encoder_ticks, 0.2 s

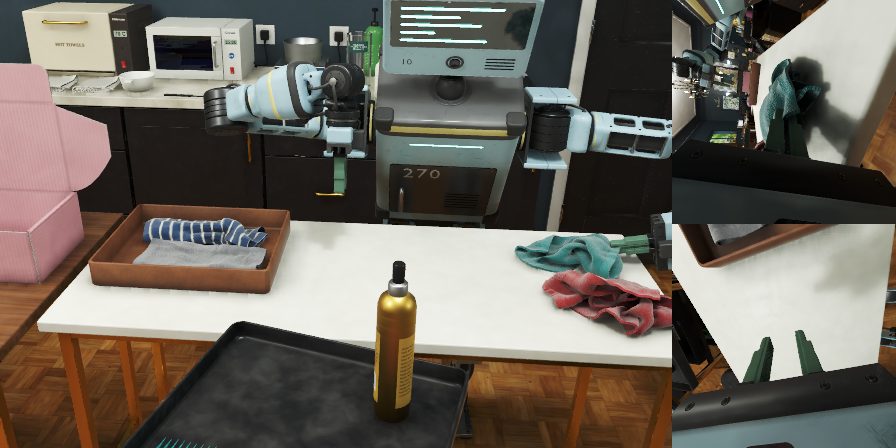R joints 143 52 -77 120 104 -104 -19, 452 -225 973, 18 0 -98, -98 0 -18, 30. L joints 127 88 -111 98 164 -83 -18, 391 361 837, -12 -96 -25, 4 25 -97, 3. Torso joints 263. Base. Camera 1700 -99 1477, -90 -10 -43, -11 99 1
3678,2635,1176,3411,3228,865,1827,30,3498,3053,789,3167,3917,1109,1840,3,263,0,0,2048

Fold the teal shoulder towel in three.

3678,2635,1176,3411,3228,865,1827,30,3498,3052,788,3166,3918,1108,1842,2,263,0,0,2048
